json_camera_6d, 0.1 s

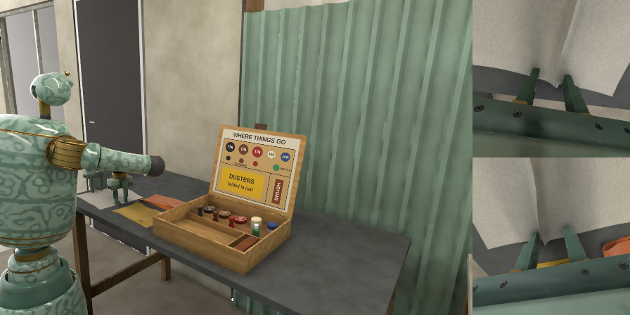R -566 214 1525, -4 97 24, 65 -16 75, 37. L -754 171 1674, -4 97 24, -64 16 -76, 37. Base. Camera 599, 4 -97 -23
{"right": {"position": [-0.566, 0.214, 1.525], "rotation": [-0.763, -0.179, 0.621, 0.645, -0.157, 0.747], "gripper": 0.037}, "left": {"position": [-0.754, 0.171, 1.674], "rotation": [0.771, 0.182, -0.610, -0.636, 0.160, -0.755], "gripper": 0.037}, "base": [0.000, 0.000, 0.000]}

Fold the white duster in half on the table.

{"right": {"position": [-0.565, 0.217, 1.525], "rotation": [-0.763, -0.178, 0.621, 0.645, -0.157, 0.748], "gripper": 0.030}, "left": {"position": [-0.754, 0.173, 1.675], "rotation": [0.771, 0.183, -0.610, -0.636, 0.167, -0.753], "gripper": 0.030}, "base": [0.000, 0.000, 0.000]}
